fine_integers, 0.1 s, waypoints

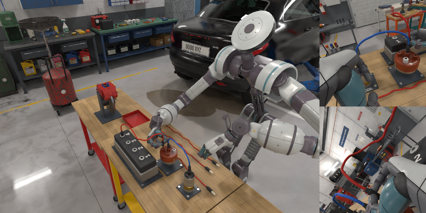R 735 48 171, -22 98 -1, 98 22 0, 0, tips 26 43 133, 27 70 135, 9 56 79. L 564 232 175, 4 -36 -93, -99 -11 0, 15, tips 24 -33 133, 25 -83 136, 9 -54 93. Base. Camera 1139 884 1009, -36 -77 -52, -90 44 -4
73483,4774,17114,-10536,-13138,-10430,0,2598,4278,13280,2732,6998,13461,863,5581,7892,56422,23153,17510,21411,-19071,3988,1548,2447,-3289,13286,2549,-8327,13556,859,-5427,9298,0,0,0

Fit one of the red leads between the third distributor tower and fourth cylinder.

73351,4678,16034,-10610,-13153,-10552,51,3065,6731,12009,3272,4632,11784,865,5591,7894,56442,23169,17528,21415,-19072,3988,1642,2464,-3228,13274,2562,-8403,13462,860,-5430,9311,-45,-51,-3
